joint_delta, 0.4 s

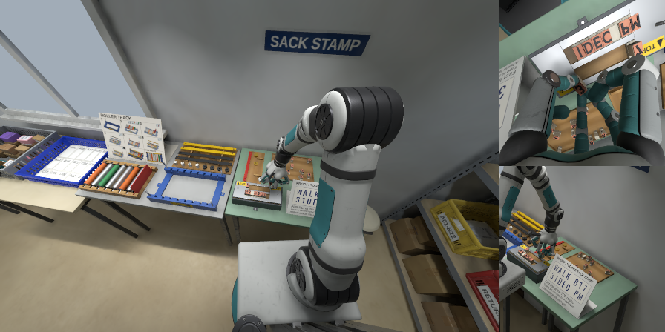R joints -2 24 122 15 38 -10, 484 54 123, -6 16 -99, 100 -1 -6, 16, tips 0 -23 147, 26 -9 109, 7 10 147, -8 10 147, -26 -8 108. Torso joints 731. Base. Camera 18 185 851, 62 -2 -78, -3 -100 0

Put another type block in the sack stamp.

R485449580537469593485t500509496i500500500m496493496r504494496l500500500 B500500500
